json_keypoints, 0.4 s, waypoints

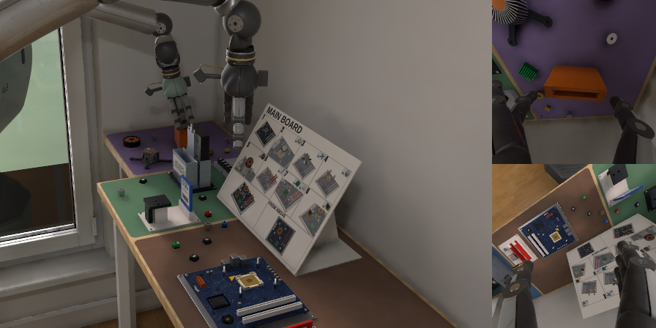R 605 -13 334, 0 0 -100, 0 100 0, 126, tips 0 -75 145, 23 74 147, 0 74 147, -23 74 147. L 430 672 100, 20 4 -98, -24 97 -1, 115, tips 0 67 145, 23 -102 129, 0 -65 147, -23 -103 129. Base. Camera 581 -1243 818, 3 91 -42, 100 -2 4
{"right": {"points": [604.1, -13.8, 454.1, 604.6, -86.3, 333.8, 604.6, 59.8, 334.4], "thumb": [0.0, -75.3, 145.1], "index": [23.0, 73.7, 146.7], "middle": [0.0, 73.7, 146.7], "ring": [-23.0, 73.7, 146.7]}, "left": {"points": [405.5, 666.9, 217.6, 413.5, 737.6, 99.8, 445.9, 606.8, 100.6], "thumb": [0.0, 67.1, 144.8], "index": [23.0, -102.4, 129.3], "middle": [0.0, -65.4, 146.7], "ring": [-23.0, -102.6, 129.1]}, "base": [0.0, 0.0, 0.000]}

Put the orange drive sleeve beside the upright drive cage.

{"right": {"points": [604.4, -14.0, 453.9, 604.9, -86.6, 333.6, 604.9, 59.5, 334.2], "index": [23.0, 73.6, 146.8], "middle": [0.0, 73.6, 146.8], "ring": [-23.0, 73.6, 146.8]}, "left": {"points": [403.5, 668.3, 204.8, 414.5, 732.5, 86.9, 442.8, 613.4, 88.2], "thumb": [0.0, 61.1, 144.7], "index": [23.0, -102.7, 129.8], "middle": [0.0, -58.4, 146.8], "ring": [-23.0, -102.2, 129.6]}, "base": [0.0, -0.1, 0.000]}
